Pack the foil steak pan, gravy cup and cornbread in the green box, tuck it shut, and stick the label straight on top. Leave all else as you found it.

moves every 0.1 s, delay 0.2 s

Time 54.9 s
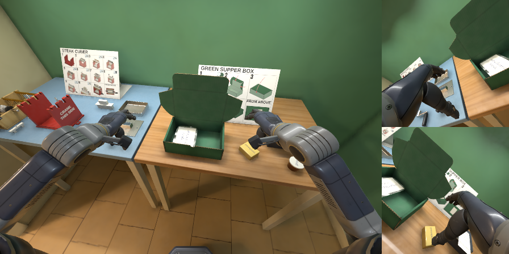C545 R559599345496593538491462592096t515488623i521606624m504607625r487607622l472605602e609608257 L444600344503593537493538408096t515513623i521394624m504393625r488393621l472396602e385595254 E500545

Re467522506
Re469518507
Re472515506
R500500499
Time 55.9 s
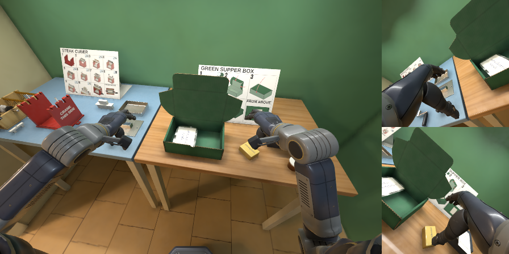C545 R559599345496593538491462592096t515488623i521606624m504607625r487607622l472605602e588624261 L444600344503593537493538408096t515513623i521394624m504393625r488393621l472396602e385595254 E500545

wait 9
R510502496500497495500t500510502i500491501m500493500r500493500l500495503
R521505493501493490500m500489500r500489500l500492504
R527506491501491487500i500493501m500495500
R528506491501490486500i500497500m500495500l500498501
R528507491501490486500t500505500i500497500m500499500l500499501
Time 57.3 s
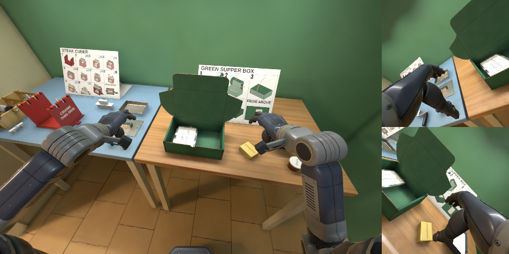C545 R565601343503592539481463591087t515496624i521597625m504598625r488598622l472598605e588624258 L444600344503593537493538408096t515513623i521394624m504393625r488393621l472396602e385595254 E500545

R529508490500490486500t500501500i500499500m500497500
R529507490500490486500
R529507491501490486500
R529507491501490486500
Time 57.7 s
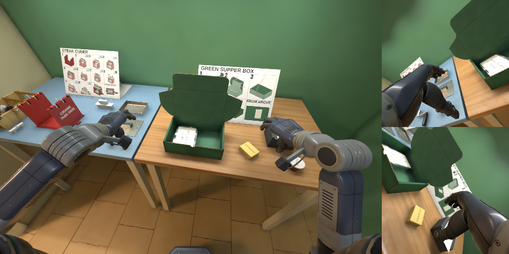C545 R578604340517590541460468586081t515500624i521595625m504596625r487596622l472596607e589625250 L444600344503593537493538408096t515513623i521394624m504393625r488393621l472396602e385595254 E500545

R528507490501490486500
R529507490501490486500
R529508490500490486500
R529508490500490485500
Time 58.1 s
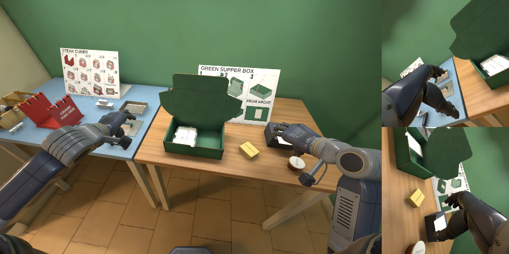C545 R591607336529584546441477578082t515498624i521595625m504595625r487596622l472595607e589626244 L444600344503593537493538408096t515513623i521394624m504393625r488393621l472396602e385595254 E500545

R529508490501490485500
R529513491501490486500
R528519493501491487500
R522529498500494491500e481509498
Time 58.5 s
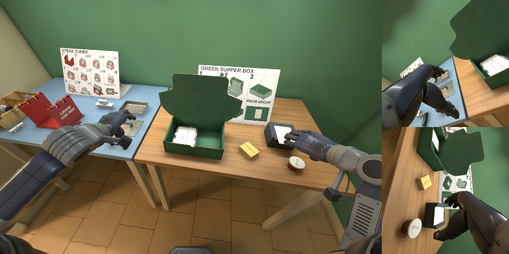C545 R604611332539576553426491567082t515498624i521595625m504595625r487596622l472595607e590625239 L444600344503593537493538408096t515513623i521394624m504393625r488393621l472396602e385595254 E500545

R514537502500497495500
R506532503
R503521502
R501511500
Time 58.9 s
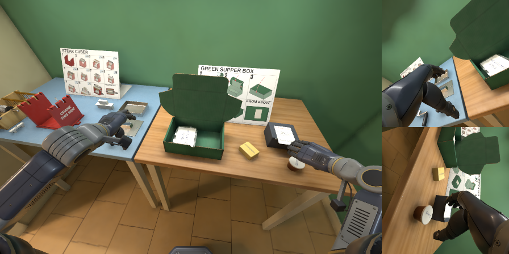C545 R613624333543571556421500561082t515498624i521595625m504595625r487596622l472595607e582629237 L444600344503593537493538408096t515513623i521394624m504393625r488393621l472396602e385595254 E500545

hold
hold
hold
R501508501
R503518502e488504505
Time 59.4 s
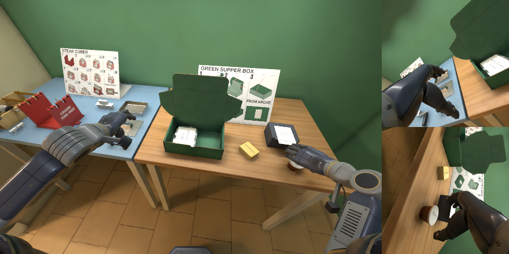C545 R613629333543571556421500561082t515498624i521595625m504595625r487596622l472595607e578630237 L444600344503593537493538408096t515513623i521394624m504393625r488393621l472396602e385595254 E500545

R503521502
R502519502
R503516501
R502514501
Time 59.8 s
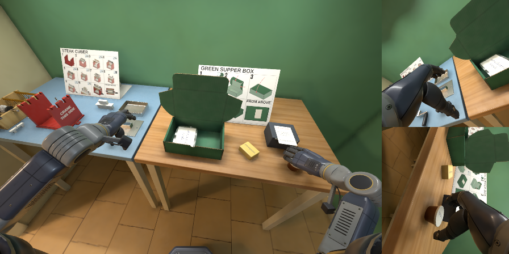C545 R614635334543571556421500561082t515498624i521595625m504595625r487596622l472595607e575631238 L444600344503593537493538408096t515513623i521394624m504393625r488393621l472396602e385595254 E500545

R501508500
hold
hold
hold
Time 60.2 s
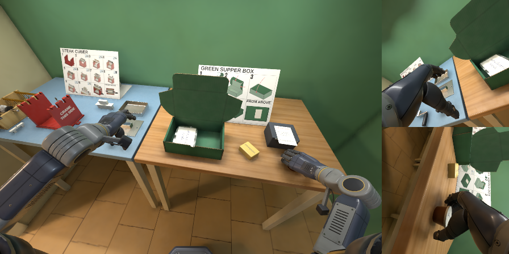C545 R615641335543571556421500561082t515498624i521595625m504595625r487596622l472595607e572632238 L444600344503593537493538408096t515513623i521394624m504393625r488393621l472396602e385595254 E500545

Rt500508500i500492500m500492500r500492500l500492502
Rt500512500i500488500m500488500r500489500l500489502
Rt500511500i500489500m500488500r500489500l500488501
Rt500511500i500489500m500488500r500488500l500491499
Rt500510500i500488500m500488500r500488500l500491500
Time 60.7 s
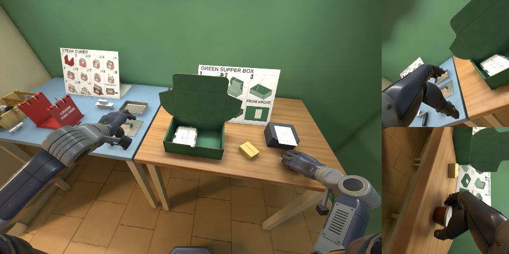C545 R615641335543571556421500561068t515505625i521588626m504589625r488589622l472588610e572632238 L444600344503593537493538408096t515513623i521394624m504393625r488393621l472396602e385595254 E500545

Rt500510500i500490500m500495500r500489500l500494500
Rt500497500i500498500m500501500r500495500l500496500
Rt500504499m500499499r500497500l500498500
Rt500509499i500497499m500497499r500499499
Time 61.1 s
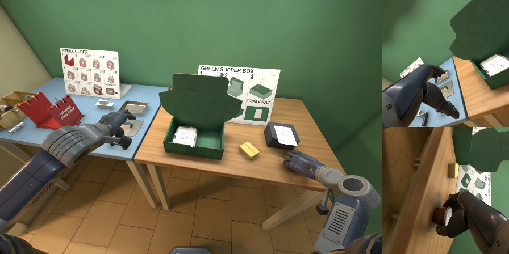C545 R615641335543571556421500561048t515513625i521576626m504577626r487575622l472576609e572632238 L444600344503593537493538408096t515513623i521394624m504393625r488393621l472396602e385595254 E500545

Rt500515498i500495499m500496499r500498499
Rt500513498i500494499
Rt500514498i500492499m500494499r500499500l500498500
hold
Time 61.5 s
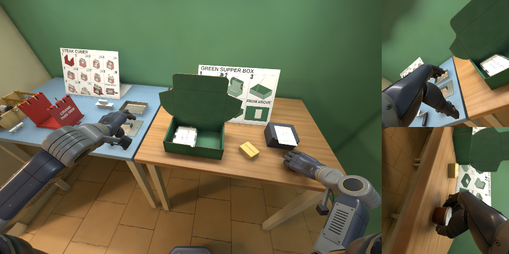C545 R615641335543571556421500561048t516514624i521576625m504578625r487574621l472574609e572632238 L444600344503593537493538408096t515513623i521394624m504393625r488393621l472396602e385595254 E500545

hold
R499487498
R498473497
R496462494
R492456493500499500500
R483457497500497500500
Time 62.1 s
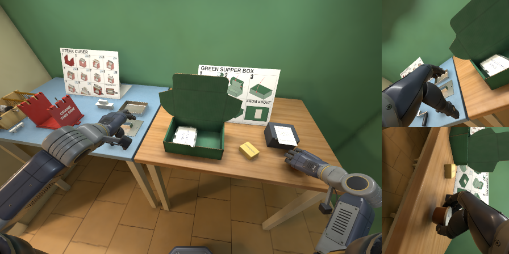C545 R615635334543571556421500561047t516514624i521576625m504577625r487574622l472572609e574631238 L444600344503593537493538408096t515513623i521394624m504393625r488393621l472396602e385595254 E500545

R473464505500496500500
R464479514500494500500
R459492520500492500500e508496509
R457497523501492500500e507496510
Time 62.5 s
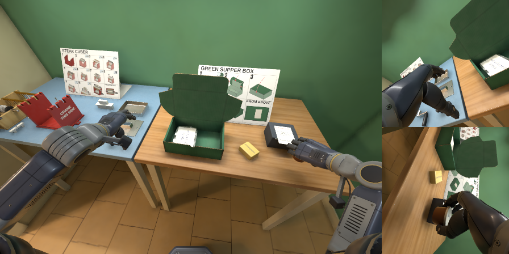C545 R607618334541571558419500558047t516514624i521576625m504577625r487574622l472572609e583628241 L444600344503593537493538408096t515513623i521394624m504393625r488393621l472396602e385595254 E500545

R457498523501492500500
R457498522500491500500
R456498522500491500500
R456498523501492500500
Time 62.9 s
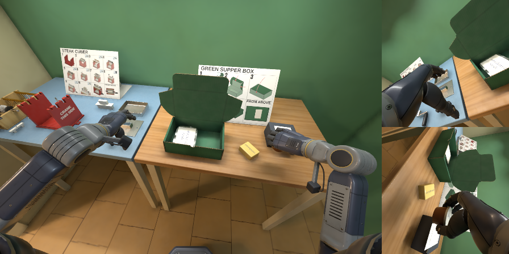C545 R588615344534571562412500548047t516514624i521576625m504577625r487574622l472572609e586627246 L444600344503593537493538408096t515513623i521394624m504393625r488393621l472396602e385595254 E500545

R457498523501492500500
R457498523500491500500
R457498523500491501500
R457498522501491501500
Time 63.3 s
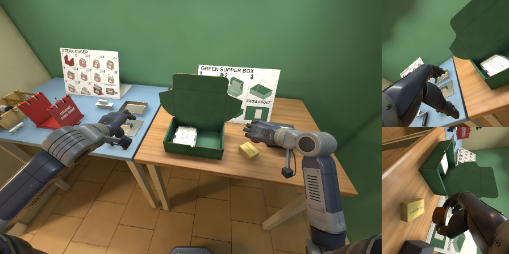C545 R568615355526571566407501536047t516514624i521576625m504577625r487574622l472572609e590624255 L444600344503593537493538408096t515513623i521394624m504393625r488393621l472396602e385595254 E500545

R457498522501491500500
R457498523501492500500
R458498523501492500500
R461498521501492500500e496484530
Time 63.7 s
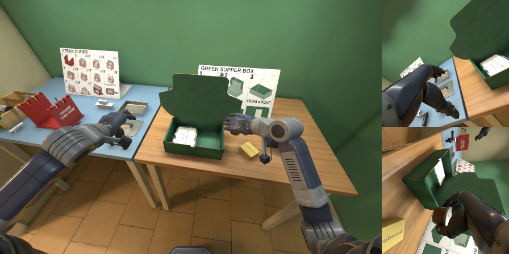C545 R549615365517571568403501523047t516514624i521576625m504577625r487574622l472572609e591619269 L444600344503593537493538408096t515513623i521394624m504393625r488393621l472396602e385595254 E500545

R465498519501493501500
R473498514500494501500
R482498509t498513498r501498500
R493498504501498500500
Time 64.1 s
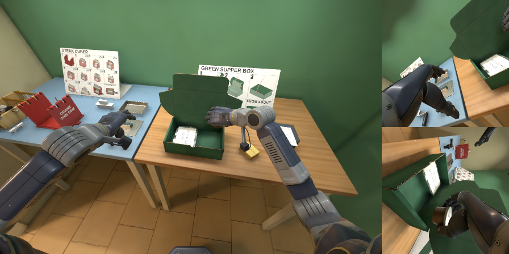C545 R531614375509571570401501512047t516514624i521576625m504577625r487574622l472572609e588612282 L444600344503593537493538408096t515513623i521394624m504393625r488393621l472396602e385595253 E500545

R499499500
hold
hold
Rt500514499i499493499
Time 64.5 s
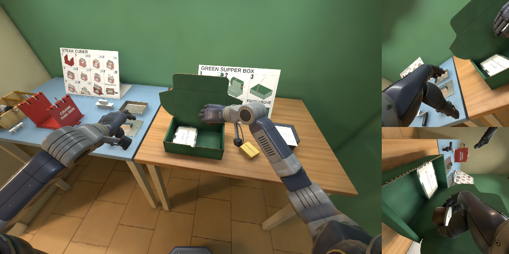C545 R525614378506571571400501508047t515514624i521575625m504577625r488574622l472572609e587610286 L444600344503593537493538408096t515513623i521394624m504393625r488393621l472396602e385595253 E500545

hold
R502500499
hold
R501499499
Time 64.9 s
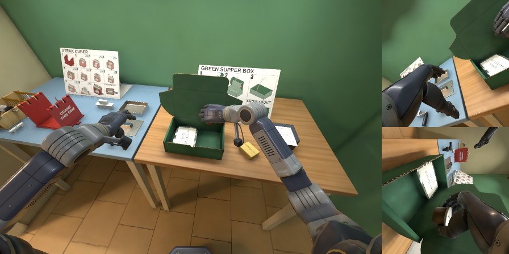C545 R525614378506571571400500508047t515514624i521575625m504577625r488574622l472572609e587610285 L444600344503593537493538408096t515513623i521394624m504393625r488393621l472396602e385595253 E500545

hold
hold
R501510499
R501522499t501514498
R500529498
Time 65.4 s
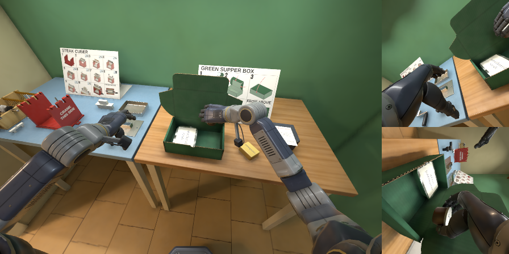C545 R526614378506571571400500508047t515514625i521575625m504577625r488574622l472572609e587610285 L444600344503593537493538408096t515513623i521394624m504393625r488393621l472396602e385595253 E500545

R500531498
R501532499
R500529499
R500523498
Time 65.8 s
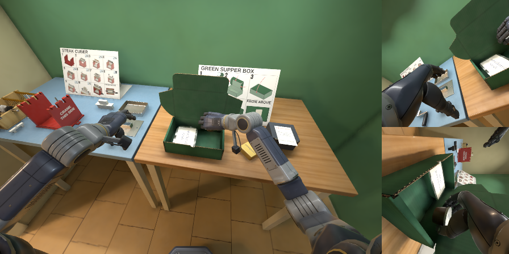C545 R526626378506571570400500508047t516514624i521575625m504577625r488574622l472572609e585615280 L444600344503593537493538408096t515513623i521394624m504393625r488393621l472396602e385595253 E500545

R500517498
R501514499
R501511499
R501506499
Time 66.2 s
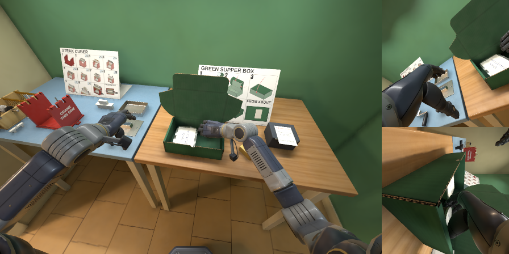C545 R526637378506571571400500508047t516514624i521575625m504577625r488574622l472572609e583619276 L444600344503593537493538408096t515513623i521394624m504393625r488393621l472396602e385595253 E500545

hold
hold
R500500499t500507500i500496500m500497500r500499500
Rt501500500i500499500m500499500r500499500
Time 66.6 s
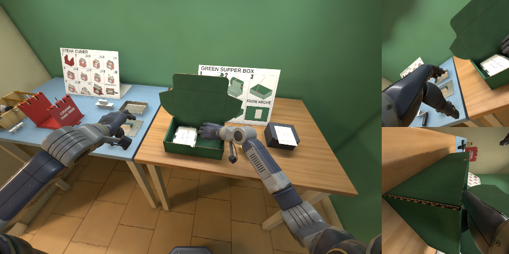C545 R526640378506570571400500508048t516513625i521576626m504577626r488574622l472572609e582620275 L444600344503593537493538408096t515513623i521394624m504393625r488393621l472396602e385595253 E500545

Rt500498500i500501500m500502500r500502500l500502500
Rt500498500i500503500m500503500r500503500l500503500
Rt500497500i500504500m500504500r500505500l500505500
Rt500493500i500509500m500508500r500512500l500512500
Ri500510500m500508500r500512500l501513500
Rt499496500i500507500
hold
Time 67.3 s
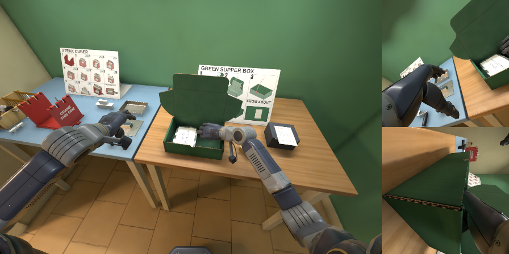C545 R526641378506571571400500508057t516509625i521581626m504582626r487580622l472579610e582620275 L444600344503593537493538408096t515513623i521394624m504393625r488393621l472396602e385595253 E500545

Rt499500500l500502500
Rl499502500
Rt500501500
R501493499
R501482499l500501500
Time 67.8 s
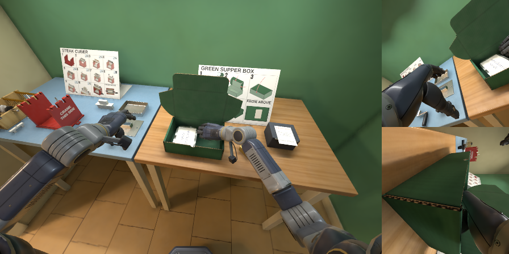C545 R526640378506571571400500508067t515505625i521587626m504588626r487589622l472590609e582620275 L444600344503593537493538408096t515513623i521394624m504393625r488393621l472396602e385595253 E500545

R500471498e507491510
R499463495e509488512
R500459489
R501456483499499500500
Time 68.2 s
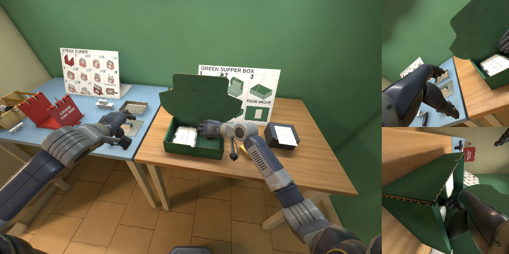C545 R526633378506570571400500508067t515506625i521587626m504588626r487589622l472590609e583618277 L444600344503593537493538408096t515513623i521394624m504393625r488393621l472396602e385595253 E500545

R510461479497496500500
R525473477495491499500
R537486479493487499500
R542495482491485498500
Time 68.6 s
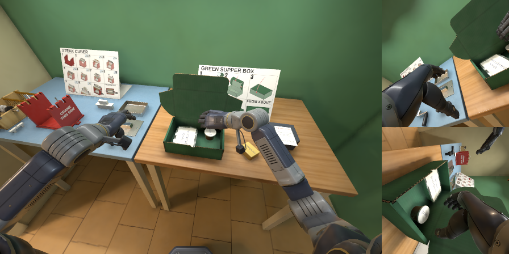C545 R527615371504572570400501505067t515506625i521587626m504588626r487589622l472590609e588613281 L444600344503593537493538408096t515513623i521394624m504393625r488393621l472396602e386595253 E500545

R543499483491485498500
R543501484491485498500
R543501484491484498500
R543501484491484498500
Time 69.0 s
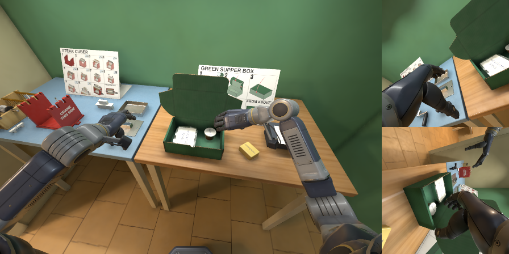C545 R544612363493579561401503484067t515506625i521588626m504588626r487589622l472590609e596609279 L444600344503593537493538408096t515513623i521394624m504393625r488393621l472396602e385595253 E500545

R542501484491485498500e517480503
R541501485491486498500e516478504
R535501487493488499500e513480503
R525500490495491499500e512481502
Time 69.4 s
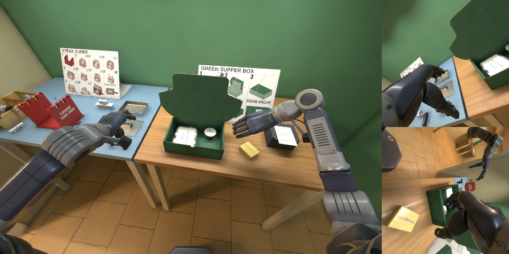C545 R562613355483587547408503461067t515506625i521588626m504588626r487589622l472590609e604601279 L444600344503593537493538408096t515513623i521394624m504393625r488393621l472396602e385595253 E500545

R515500493496495499500e510485501
R506500496498498499500
hold
hold
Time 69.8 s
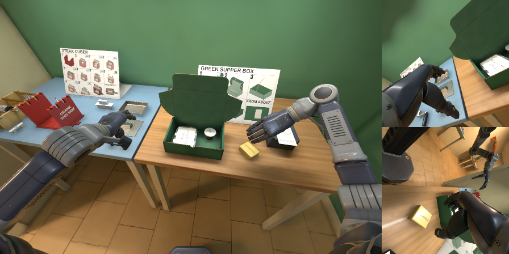C545 R573613351478590537414500448067t515506625i521588626m504588626r487589622l472590609e609594279 L444600344503593537493538408096t515513623i521394624m504393625r488393621l472396602e385595253 E500545

hold
hold
hold
R499500499
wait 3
R499509500t500492500i500508500m500508500r500508500l500507497e501499499
R499520501e502500497
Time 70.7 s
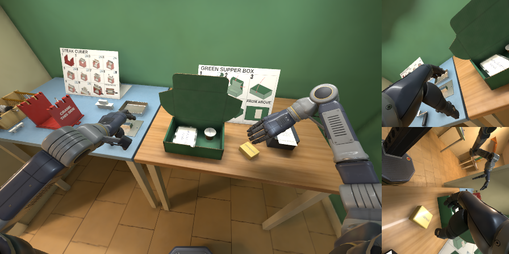C545 R573613351478591536414500448067t515506625i521588626m504588626r487589622l472590609e609594279 L444600344503593537493538408096t515513623i521394624m504393625r488393621l472396602e385595253 E500545

R499528502500499500500l500505498e500504497
R498530502
R498525502
R498517501
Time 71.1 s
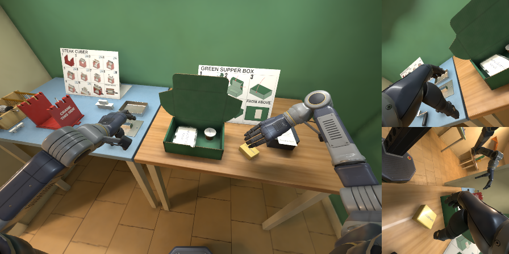C545 R573621351478591536415500448082t515498625i521595626m504595626r487596622l472597606e610594278 L444600344503593537493538408096t515513623i521394624m504393625r488393621l472396602e385595253 E500545

R499508500
hold
hold
hold
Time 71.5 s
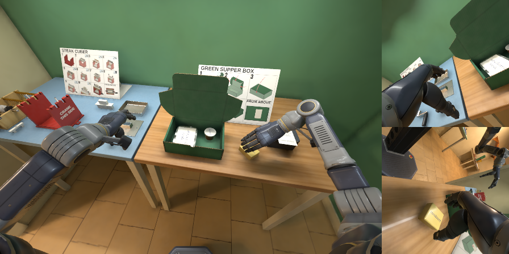C545 R572629352478591536415500448083t515498625i521595626m504595626r487596622l472597606e608597278 L444600344503593537493538408096t515513623i521394624m504393625r488393621l472396602e385595253 E500545

hold
R500509500500499500500
R499518501
R498520501
R499518501
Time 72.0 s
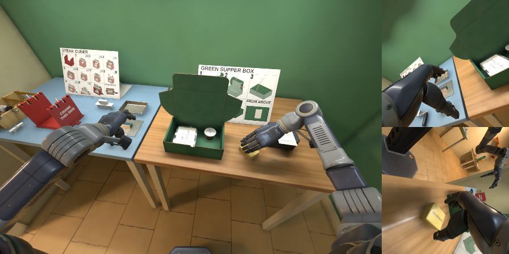C545 R572632353478591535415500447083t515498625i521595626m504595626r487596622l472597606e607598278 L444600344503593537493538408096t515513623i521394624m504393625r488393621l472396602e385595254 E500545

R499517501
R499514500
R499508500
hold
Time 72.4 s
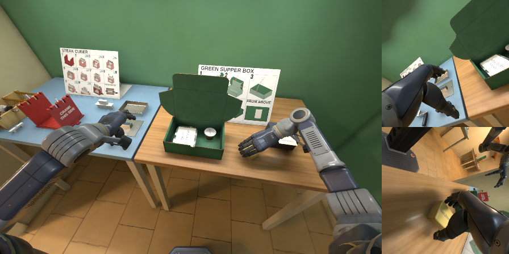C545 R572641353478591535415500447083t515498625i521595626m504595626r487596622l472597606e605601278 L444600344503593537493538408096t515513623i521394624m504393625r488393621l472396602e385595253 E500545

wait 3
Rt500503500i500497500m500496500r500497500l500497501
Rt500511500i500489500m500488500r500489500l500489503
Rr500489500l500491503
Rt500510500i500490500m500488500r500489500l500489501
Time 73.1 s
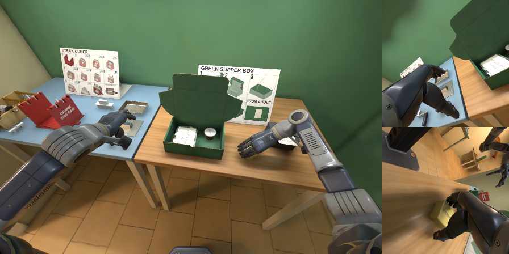C545 R572642354478591536415500447081t515498625i521595626m504595626r487596622l472596607e605601278 L444600344503593537493538408096t515513623i521394624m504393625r488393621l472396602e385595253 E500545

Rt500510500i500489500m500488500r500488500l501487500
Rt500510500i500489500m500489500r500488500
Rt500499500i500501500m500500499r500495500l500498500
Rt500506500i500501500m500501499r500499500
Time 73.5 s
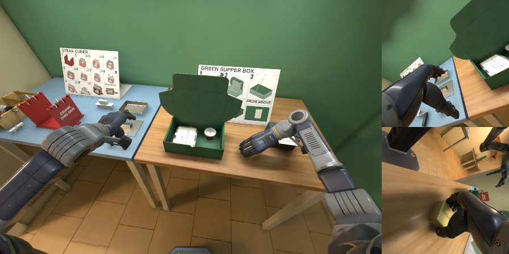C545 R572642354478591536415500447056t515510625i521581626m504580626r487581622l472580609e605601278 L444600344503593537493538408096t515513623i521394624m504393625r488393621l472396602e385595253 E500545

Rt500512499i500499499m500500499r500499499
Rt501513499i500495499m500497499r500497499
Rt500514499i500493499m500494499r500497499l500499500
Ri500492499m500493499l500497500
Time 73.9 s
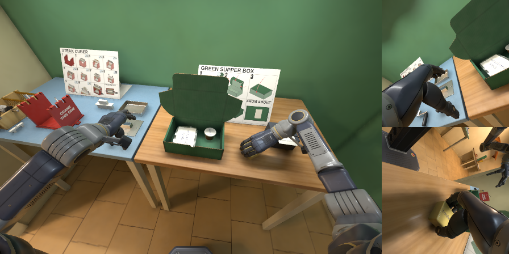C545 R572642354478591536415500447054t515511625i521580626m504580625r487579622l472578609e605601278 L444600344503593537493538408096t515513623i521394624m504393625r488393621l472396602e385595253 E500545

hold
hold
R501486498t500514498m501495499e505493501
R501471497e508489501
R501458495e508487502
